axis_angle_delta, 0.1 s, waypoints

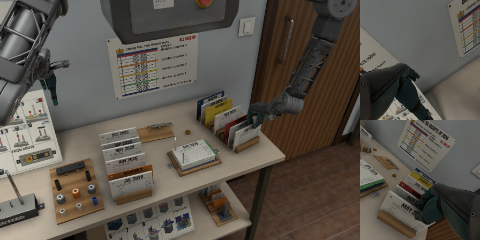R 31 -380 109, 14 2 -99, 97 18 14, 0, tips 15 39 124, 24 54 125, 8 54 126, -10 41 59. L 284 348 295, 0 0 -100, -100 0 0, 96, tips 15 12 123, 21 -106 124, 4 -106 125, -13 -107 122. Base. Camera -777 295 915, 73 -31 -61, -39 -92 0

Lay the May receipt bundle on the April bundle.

right position: 0.0 0.0 1.6; gripper: 0.0; thumb: 0.3 2.3 -1.0; index: -0.2 -1.0 -0.4; middle: -0.2 -1.2 -0.6; ring: 0.0 0.1 -0.2
left position: 0.0 0.0 0.0
base: 0.0 0.0 0.0
